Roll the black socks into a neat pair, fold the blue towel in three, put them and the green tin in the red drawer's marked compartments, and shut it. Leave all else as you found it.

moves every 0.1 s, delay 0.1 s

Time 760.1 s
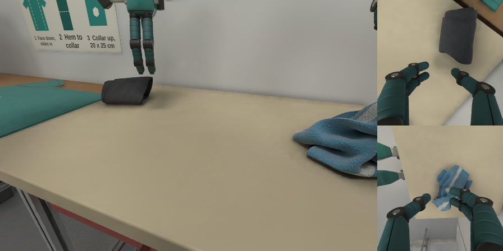C525 R549497295500600500538500593036t500473646i512526646m488526647e611452256 L478514356500600504495496600043t500531646i512470647m488471647e412451319 E522526

hold
R500499500 L500499500
R500493500e499499500 L500493500e499501500
R500484500501500500500e497495499 L500482500501500500500e498498498
R500475499502500499500e496486496 L500474500502500499500e499490496
R500471499e494481495 L500470500e501485495
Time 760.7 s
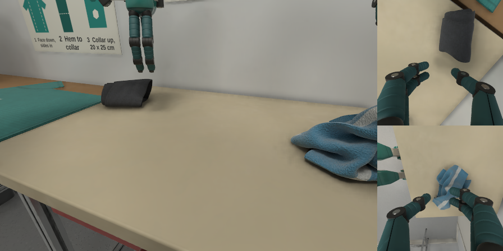C526 R549496295500600501538500593036t500473646i512526646m488526647e610454255 L477513356500600504495496600043t500531646i512470647m488471647e412453318 E522526

R500471499e493480494 L500470500e503484495
R500476500500500500500e493480492 L500475500e504484494
R500479500e493481491 L500479500e504484492
R500483500e492485490 L500484499e505486492
R500490500499500501500e491490489 L500492499499500501500e508490491
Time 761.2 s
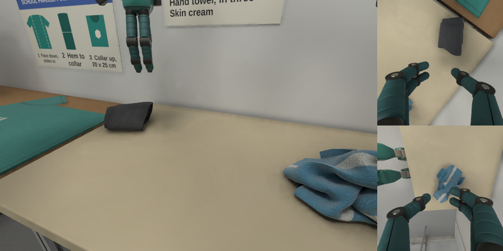C525 R548497293501600502538498593036t500473646i512526646m488526647e606458250 L477513354501600506495495600043t500531646i512470647m488471647e412460313 E522526

R500501501498500501500e492499492 L500503500498500501500e508498493
R501506501e496505498 L500508500e505503497
hold
R500499501500500500500
hold
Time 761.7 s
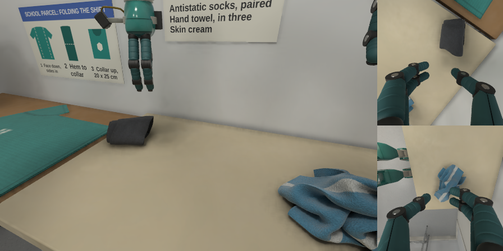C525 R548505293500600499538501593036t500473646i512526646m488526647e603466246 L476523354500600503495497600043t500531646i512470647m488471647e415467310 E522526

E499501
E486502
E459505
E430508
E414510
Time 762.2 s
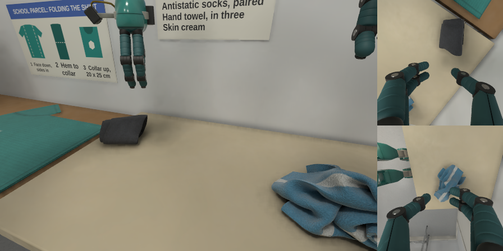C526 R544504296500600500532501595036t500473646i512526646m488526647e602466252 L469521352500600504489497599043t500531646i512470647m488471647e410467305 E519526

E419509
E444506
R500499500
hold
hold
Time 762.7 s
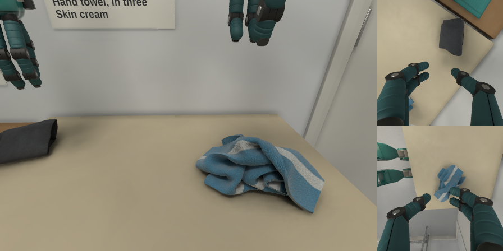C528 R518503307500600500498500600036t500473646i512526646m488526647e587465286 L428520334499600503455496589043t500531646i512470647m488471647e389466269 E498528

hold
hold
hold
R512515497501508500500t500503500i500497500m500497500e517497494 L519505500499507500500t500496500i500504500m500504500
R525531495502516499500i500498500m500498500e530502488 L538510500499514500500t500494500i500505500m500506500
R532538494501518499500t500507498i500495499m500495499e533512486 L547512500499517501500i500505500
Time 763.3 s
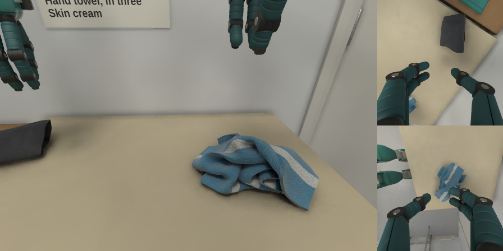C528 R519507307500600501504499600034t500474646i512525646m488525647e588464287 L431522333499600502460497591040t500529646i512472647m488472647e390466268 E497529

R531537494501518500500t500502500i500499500m500499500e531516485 L547510500499517500500t500497499i500502499m500502499
R529539494502519500500t500505499i500496499m500495499 L545512499498517500500t500494498i500505499m500505499
R529537494502519500500t500498501i500500501m500500501 L544511500498517500500t500499500i500502500m500501500
R530537494501518499500 L545511500499517500500
R530538494501518499500 L546512499499517500500
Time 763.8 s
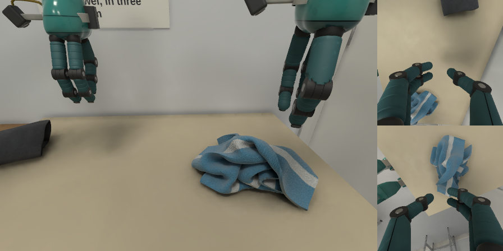C528 R536528303501600503537496593026t500478645i512522646m488522646e604472279 L455528332499600500491500600028t500523645i512477646m488478646e403470277 E497529

R530538494502518499500m500501500 L546512500499517500500
R528534494502517499500 L545512500499517500500
R517521496501511500500 L545512499499517500500
R505507499e505507495 L545512499498517500500
L544512500498517500500
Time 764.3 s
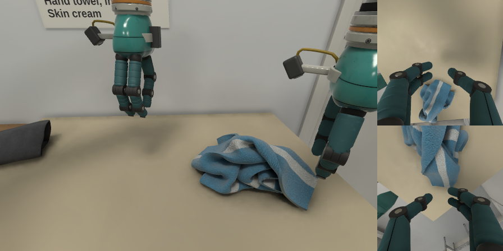C528 R548544301503600505561494579029t500476645i512523647m488523647e615479270 L480535332498600498523503597030t500524645i512477647m488477647e422474285 E497529

R500500500 L544512500499517500500
L545511500499517500500
L546511499499517500500
L545512499499516500500
L541511500499515500500
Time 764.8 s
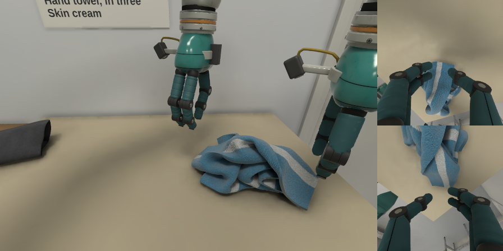C528 R548543301503600505560494579029t500476645i512523647m488523647e615480269 L505541332496600495552506585030t500524646i512477647m488477647e447477286 E497529

L526506500500510500500
L509502500
hold
hold
L500500500
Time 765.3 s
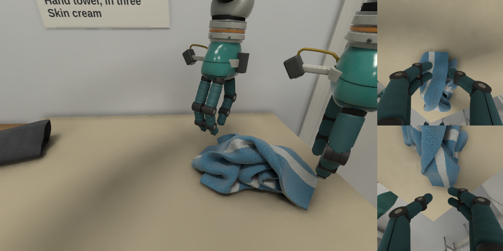C528 R548543301503600505560494580029t500476645i512523647m488523647e615480269 L514544332496600495562507578030t500524646i512477647m488477647e462478284 E497529

hold
R497508499501498499500 L499507501500499500500
R491523498503494498500 L497521503500497500500
R488533496504492497500 L496531503500496500500
R488534497504492497500 L496532503500496500500
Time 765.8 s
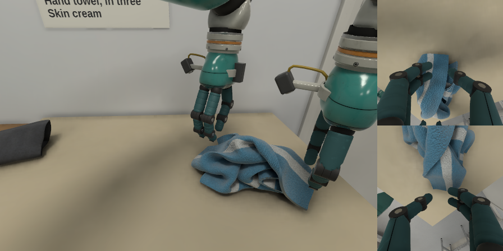C528 R546550300505600508556491583029t500476645i512523647m488523647e614483270 L513550332496600495560507580030t500524646i512477647m488477647e463481283 E497529

R491529498503494498500 L497527503
R496523499 L499522501
R499515499 L500514500
R500508499
hold
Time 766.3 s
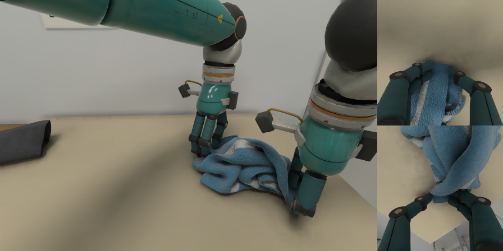C528 R543561300507599512550486586029t500476645i512523646m488523647e610491272 L512561333496600495557507582029t500524645i512477647m488477647e467487281 E497529

L500503500500499500500
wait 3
Lt500501501
Rt500502500i500501501m500498500 Lt500500501i500501500m500501500
Rt500505500m500495500 Lt500496500i500505500m500505500
hold
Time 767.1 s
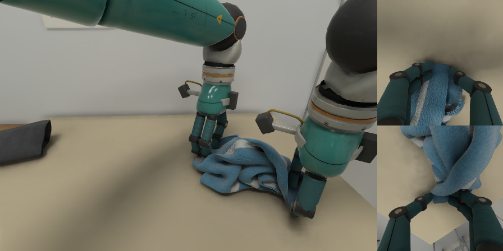C528 R543561300507599513550485585030t500476645i512523646m488523647e610491272 L512561333497600495557506582029t500523645i512477647m488477647e466488281 E497529

Rt500505500i500502501m500494500 Lt500495500i500505500m500505500
Rt500505500m500494500 Lt500496500i500505500m500505500
Rt500505500m500494500 Lt500496500i500505500m500505500
Rt500505500i500503502m500494500 Lt500496500i500505500m500505500
Rt500505500m500493499 L500503501t500496500i500505500m500505500
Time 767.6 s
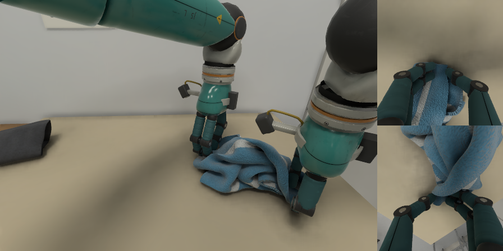C528 R543561300507599513550485586020t500483645i512524645m488518647e610491272 L512561333496600495557506582019t500519645i512483646m488483646e466488281 E497529

Rt500505500m500493499 Lt500496500i500505500m500504500
Rt500505500m500493499 Lt500496500i500505500m500504500
Rt500505500m500494500 Lt500496500i500504500m500504500
Rt500505500m500494500 Lt500496500i500504500m500504500
R501505500t500505500m500494500 Lt500496500i500504500m500504500
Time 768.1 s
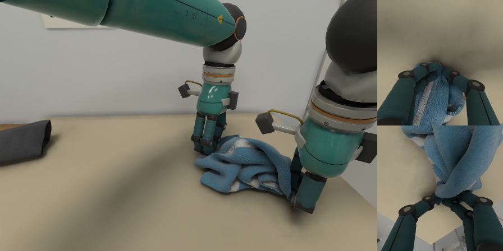C528 R543561300507599513550485586008t500491646i512524645m488510647e610491272 L512561333496600495557506582006t500513645i512491646m488489646e467488281 E497529

Rt500506500m500492499 Lt500495500i500504500m500504500
Rt500503498i500502501m500496498 Lt500495500i500504500m500504500
Rt500508496i500498501m500491496 Lt500494500i500505500m500505500
Rt500513494i500494500m500487495 Lt500498499m500501500
Rt500515493i500492499m500485494 Lt500497498i500502499
Lt500492497i500506498m500506498
Lt500487495i500509496m500509497
Lt500484493i500511495m500511495
